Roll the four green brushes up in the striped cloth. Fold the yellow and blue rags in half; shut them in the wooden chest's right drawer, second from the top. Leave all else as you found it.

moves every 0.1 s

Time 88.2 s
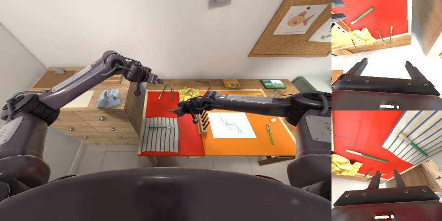C556 R513659358463582543424500435036e600568295 L476615383526574563408500538110e397573296 E500556

L474504501495493502500e496488501
L484502500497495501500e500492502
L493500500
L498500499499500501500
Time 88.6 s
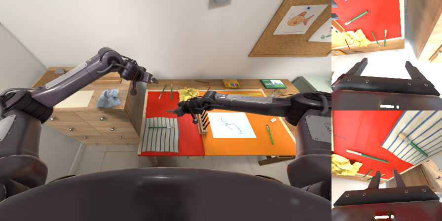C556 R513659358463582543424500435036e600568295 L470616383521576561406500533110e395569296 E500556

hold
L501499499500500500500
hold
hold
L500501498
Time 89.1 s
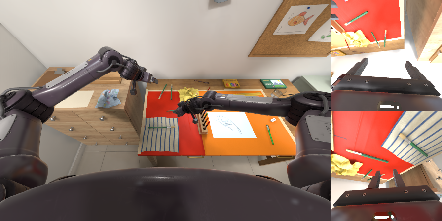C556 R513659358463582543424500435036e600568295 L470616384521577561406500533110e395569296 E500556

Re499500502 L500504498e502505501
Re500502502 L500506499e502507501
R500498499e501505501 L500507499e502509502
Re501506501 L500509499e502511502
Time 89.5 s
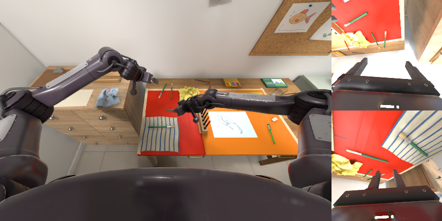C556 R513655358463582543424500435036e600565295 L470616383521577560406500533110e395568296 E500556

Re501507500 L500511499e502513501
Re501508500 L500512499e502514501
Re501509500 L500514498e502515501
Re501509500 L500516498e501517501
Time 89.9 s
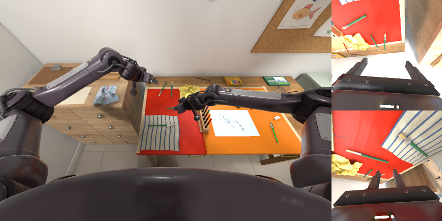C556 R513650358463582543424500435036e601563295 L470617384521577561406500533110e395569296 E500556

Re501509501 L500517499e502518501
Re501510500 L500519499e502519501
Re501510500 L500519499e501518501
Re501511500 L500519499e501519501
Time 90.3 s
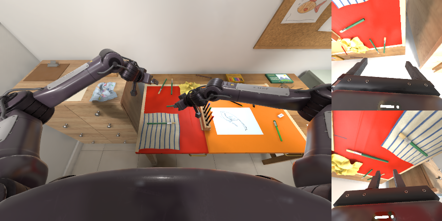C556 R513642358463582543424500435036e603559294 L470618384521577560406500533110e395569296 E500556

Re501511500 L500519499e501520501
Re501511500 L500518499e502519501
Re500510500 L500515499e502517501
Re500508501 L500513499e501515501
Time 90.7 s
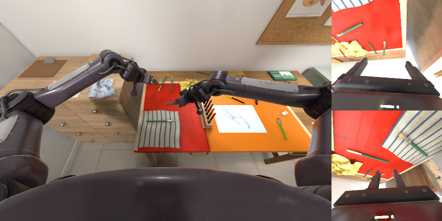C556 R513634358463582543424500435036e604556294 L470618384521577560406500533110e395569296 E500556

Re500509501 L500514499e501516502
Re500512500 L500518499e501519502
Re500513500 L500520499e502522501
Re500511500 L500518499e502520501
